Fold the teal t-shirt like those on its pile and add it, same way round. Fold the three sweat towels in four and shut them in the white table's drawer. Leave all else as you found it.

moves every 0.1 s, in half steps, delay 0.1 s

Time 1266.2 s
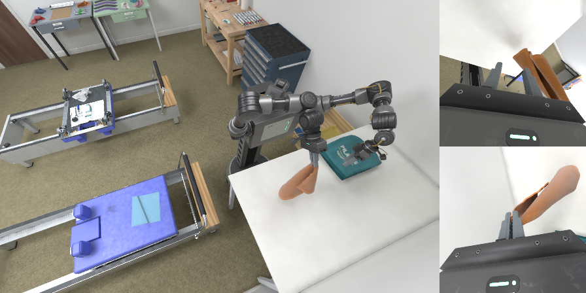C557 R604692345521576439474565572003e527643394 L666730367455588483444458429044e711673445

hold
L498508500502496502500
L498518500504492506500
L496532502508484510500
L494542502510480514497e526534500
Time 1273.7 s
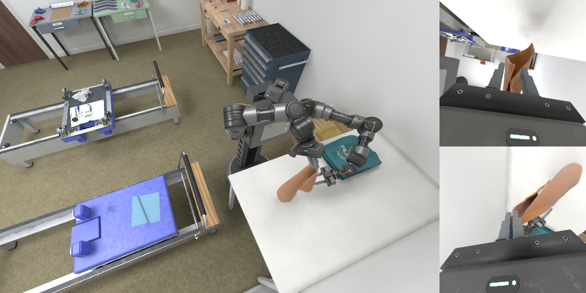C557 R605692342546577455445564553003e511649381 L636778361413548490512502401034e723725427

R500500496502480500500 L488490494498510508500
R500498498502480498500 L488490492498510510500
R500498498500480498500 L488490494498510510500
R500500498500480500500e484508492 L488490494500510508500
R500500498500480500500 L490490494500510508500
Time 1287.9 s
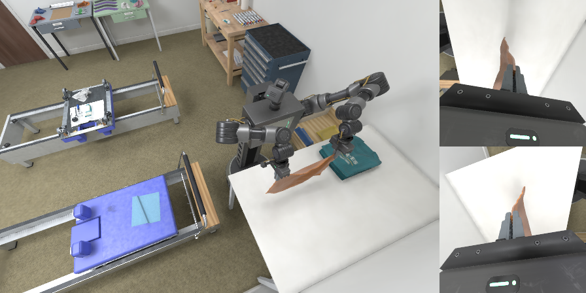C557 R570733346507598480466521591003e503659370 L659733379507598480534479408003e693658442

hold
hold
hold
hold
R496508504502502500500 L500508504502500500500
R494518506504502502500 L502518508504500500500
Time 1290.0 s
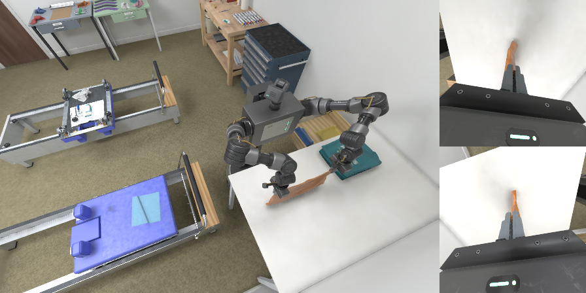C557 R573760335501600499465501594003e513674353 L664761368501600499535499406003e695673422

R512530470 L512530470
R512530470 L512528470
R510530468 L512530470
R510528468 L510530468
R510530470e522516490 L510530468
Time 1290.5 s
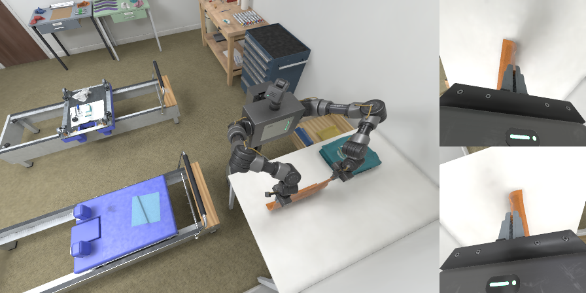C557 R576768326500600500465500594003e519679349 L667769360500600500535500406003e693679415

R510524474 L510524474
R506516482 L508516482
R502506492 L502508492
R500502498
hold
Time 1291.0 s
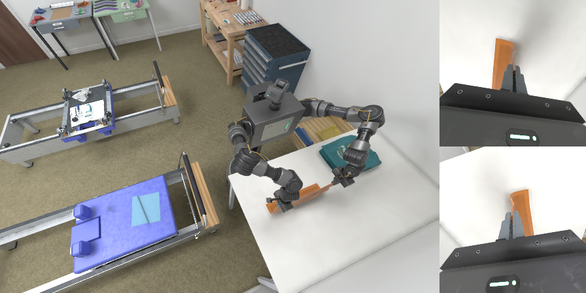C557 R578773321500600500465500594003e524683347 L669773355500600500535500406003e692683410

hold
hold
hold
hold
hold
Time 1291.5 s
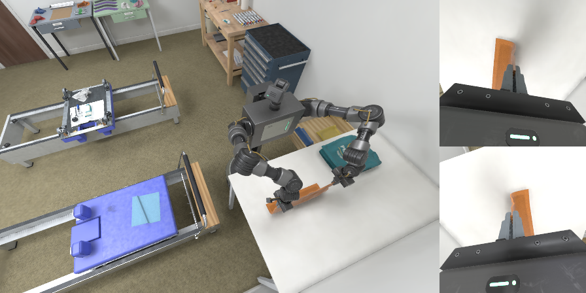C557 R578773321500600500465500594003e524683347 L669773355500600500535500406003e692683410

hold
hold
hold
hold
hold
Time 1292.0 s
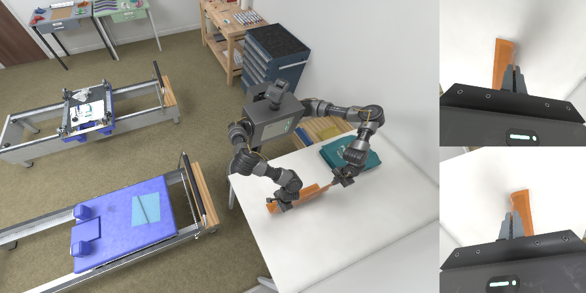C557 R578773321500600500465500594003e524683347 L669773355500600500535500406003e692683410

hold
hold
hold
hold
hold
hold
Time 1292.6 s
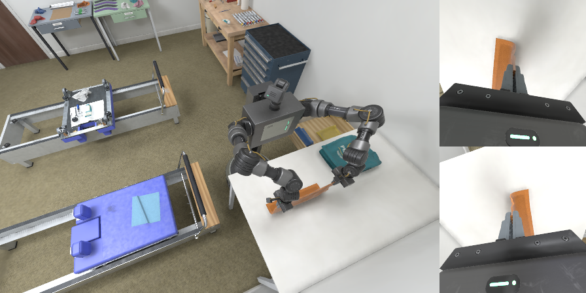C557 R578773321500600500465500594003e524683347 L669773355500600500535500406003e692683410

R502506496 L502506496
R504512490 L504512490
R506522482502500500500 L508520482
R508528478 L510526476
R510530476 L510532474
R510530474e516538482 L508530474
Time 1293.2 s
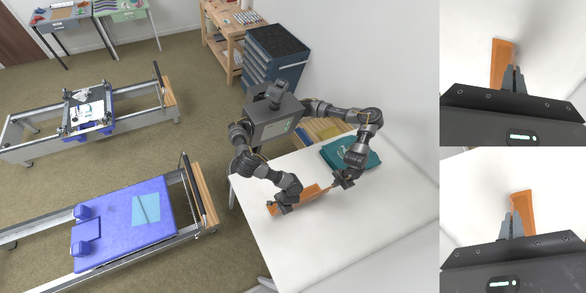C557 R579777318500600501466499594003e526686345 L670777352500600500535500406003e691686408

R510530474 L508528476e498534478
R508530476 L508528474
R510530476 L510530474500500502500
R510530474 L510530474
R510528474 L510528474500500500500
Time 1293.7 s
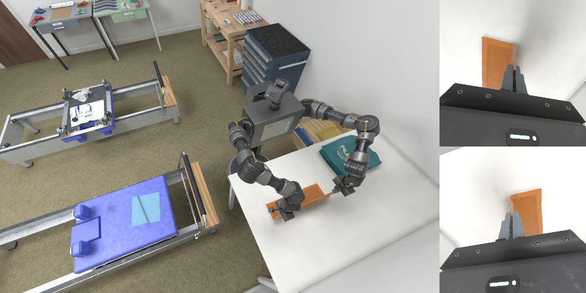C557 R582785311500600501465499594003e531694341 L673785345500600500535500406003e690694402

R508526472e520532490 L510528472
R508526472e518538488 L510526472e490538480
R508528474 L508528474
R510530476 L510532476
R508530480498500500500 L508532480
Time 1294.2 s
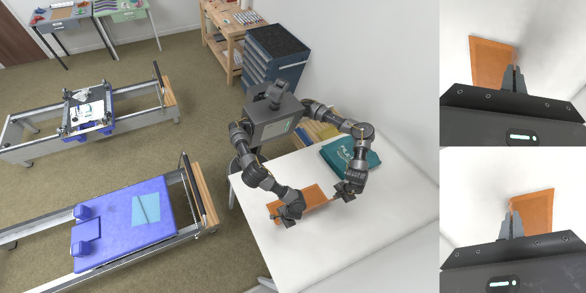C557 R584792304500600501465499594003e536702339 L675792338500600500535500406003e687703396

R502526494492500498500 L502526496494500498500
R496518510486500496500 L496518512486500494500
R490510526484500494500 L490508526482500494500
R488506534484500494500 L488504532482500494500
R488508534484500494500 L488508534486500496500
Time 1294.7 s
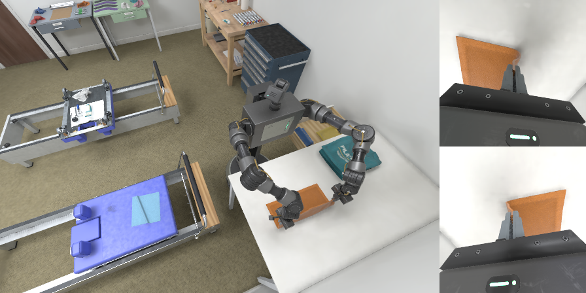C557 R584799304502600493465508593003e533705338 L676799338503600493534492406003e691706398

R490512534486500494500 L488512534486500496500
R490512532488500494500 L488514532486500496500
R488514532488500494500 L488514532486500496500
R488514532486500496500 L488514532488500496500
R488516532486500496500 L488516532488500496500
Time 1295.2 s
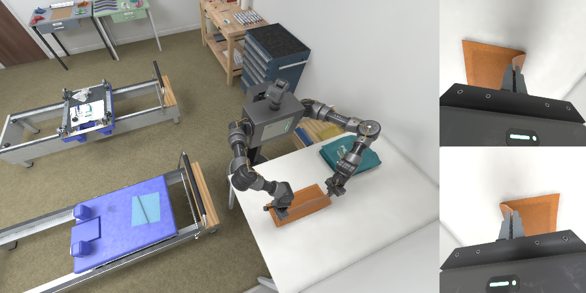C557 R581801313508598480466521592003e522706337 L672801346507598480534478408003e700706404

R490518530488500496500 L488518530488500496500
R490520530488500494500 L490520530486498496500
R490522530488500494500 L490522530486500494500e504504502
R488522530488500496500 L490522528486500494500e504510500
R488522528486500496500 L490520528488500496500e502512498
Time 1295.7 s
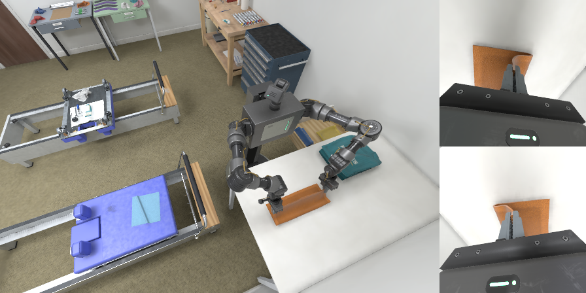C557 R578806321512594469467533589003e518708336 L670806354511594469533467412003e703708407

R490522528486500496500 L490522528488500496500
R492522528488500496500e512514496 L490524528488500496500
R490522528490500496500e518512498 L490524528490500496500
R492518522492500498500e516512498 L492516522492500496500
R494514518494500498500e512512498 L494512516494500498500
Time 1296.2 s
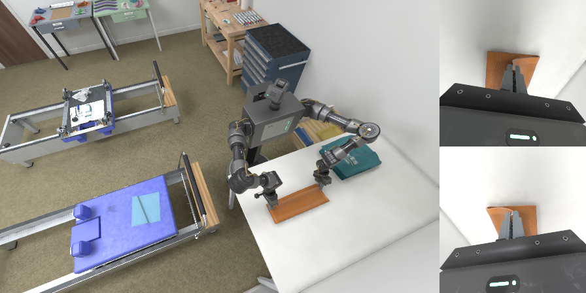C557 R575812328515590459469544584003e521712335 L667812361515590459531456416003e703712405

L498506510
R498502504
L500500500
R500500500
hold
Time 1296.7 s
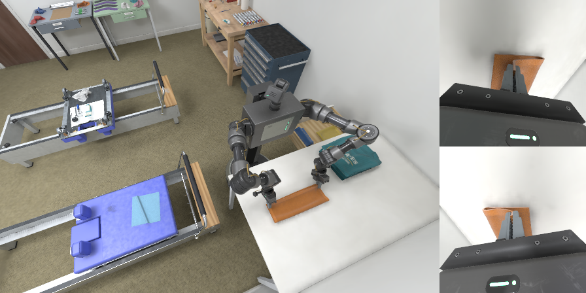C557 R575814330516588456470547583003e522714335 L666814364516589457531454417003e703714404

hold
hold
R498500498
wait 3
R500502502 L500502502498500498500
R500504504498500500500e498520496 L500504504
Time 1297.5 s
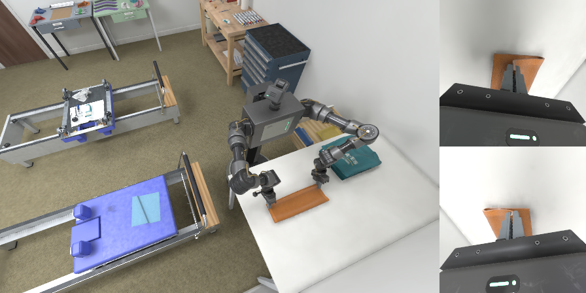C557 R574814330516589456469546583003e522714335 L666814364516589457531454417003e703714404

R500506506496500500500e500524496 L500508506496500498500
R500508508496500498500e500526496 L500508506496500498500
R502508508496500498500 L500510508496500498500
R500508508 L502508508496500498500e506522500
R500508506496500500500 L500508508e508526502
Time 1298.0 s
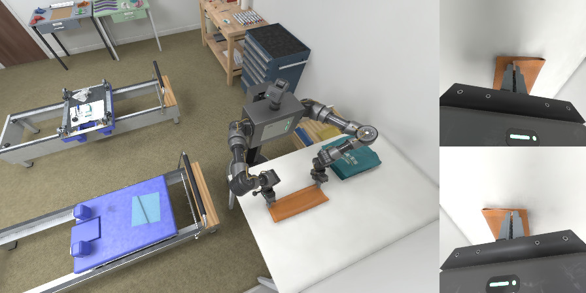C557 R575816331517587454470549582003e522719334 L666815365517587454530451418003e702715403

R500506504498500500509 L500506504498500498510e508520504
L502502502498500498509e504510502
L500500500
hold
R500500502500500500510 L500500502500500500510
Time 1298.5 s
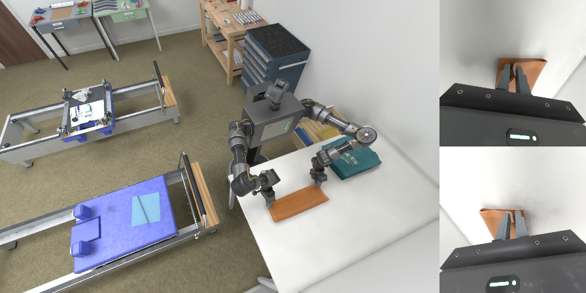C557 R575817332517587453470550581012e523720334 L666817366518586453530449419012e703720404

R498498504 L500498504
R496496508 L498496508
R494494514 L494494514
R492490520 L492490520
R492486526 L490486526
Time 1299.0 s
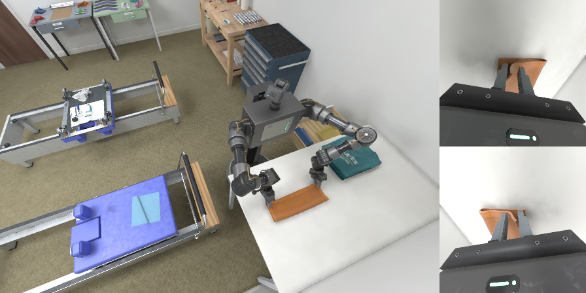C557 R574816334517587453470550581022e524719334 L666816368518586453530449419022e703719403

R490480530500500500504 L490480528500500500504
R490470530502500502500 L490470530504500502500
R490458528506500502504 L490458530508500502504
R492442526512500504500 L490444526512500504500
R492434520516500506500 L492436520516500506500
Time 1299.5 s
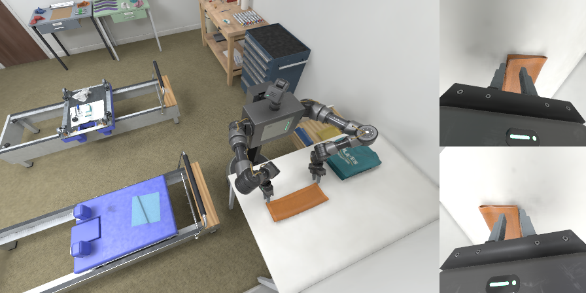C557 R571810341517588455469548582030e528712335 L663810375517588455530452418030e700712403

R496454512512500504500 L494454510
L498482504
L500500500502500500500
hold
hold
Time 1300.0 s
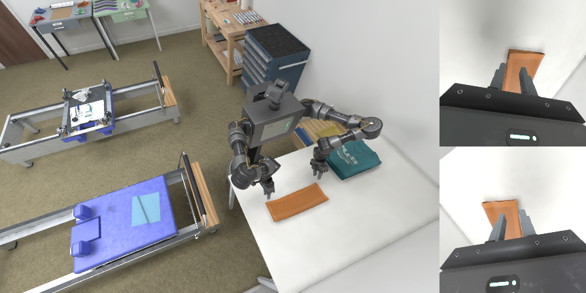C557 R570801344514591462468541586030e523703338 L662801378515591461531459415030e701703407

R498494498 L494498494502506498500
R494488494500498502500 L486498484506514498503
R492480488 L476500472510522496500
R490476484502498502500e470476508 L468500466512528496505e484496488
R490474484502496502500 L466498464512530496500
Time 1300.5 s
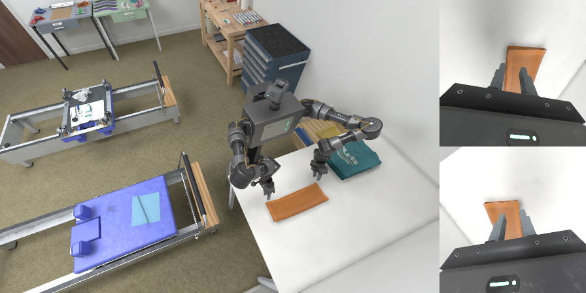C557 R570798342514591462467541585030e520701338 L659801374513592464523462410030e701703406

R490472484 L466498464512532494507
R490472484500496502500 L468500466512532494500
R490472484500496502500 L470500466514532496500
R490472484502496502500 L470500468514532496500
R490472486 L470500470512530494504
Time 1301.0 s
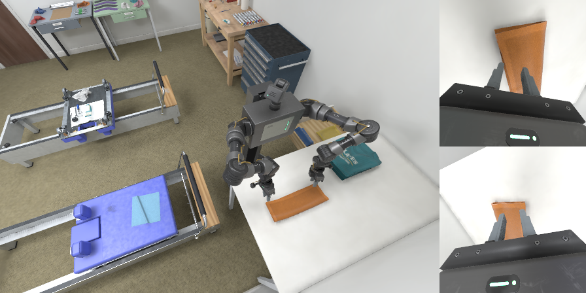C557 R567791338513592463464539585030e512696340 L651800365508596472495473404037e695703401

R488472486500498502500 L470498470512530494500
R488472486500496502503 L470498470512532496500
R490472486502496502500 L472500470512532496500
R490472488502496502500 L474502472510532496500
R488472488500496502500 L474502472510532496500
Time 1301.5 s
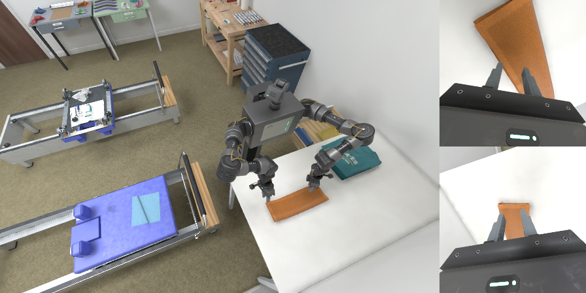C557 R564784334513593465461538584033e504692343 L643800357506598482467485407041e686703396

R488474488500496502500 L472504474508532498504e464498484
R490472488500498502500 L472508474506534500500
R490472488502498502500 L474510474506534500504
R490470488502498502500 L476512474506534500500
R490472488500496502500e482482514 L474514474506532500500
